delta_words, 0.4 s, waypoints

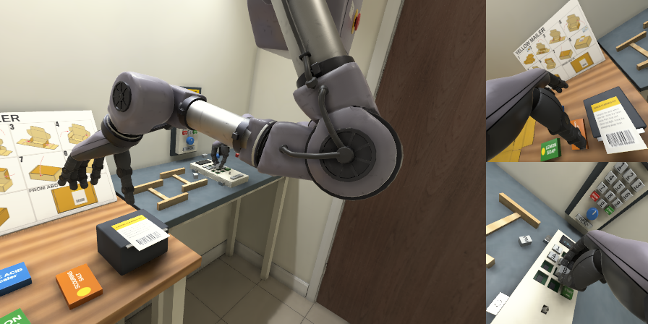R -55 388 1071, 1 100 0, -79 1 61, 14, tips 15 32 124, 22 61 126, 5 61 125, -12 42 57, -28 39 52. L -238 255 471, 0 100 0, 90 0 -44, 96, tips 15 12 123, 26 -105 124, 5 -106 125, -16 -106 122, -40 -102 103. Base. Camera 443, 4 32 94, 99 -13 0

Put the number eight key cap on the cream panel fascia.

R left 1 down 4 near 1 tipnear 2 cw 1 close 14t501505499i500496499m500498500r500500500l500500500 L right 0 B500500500
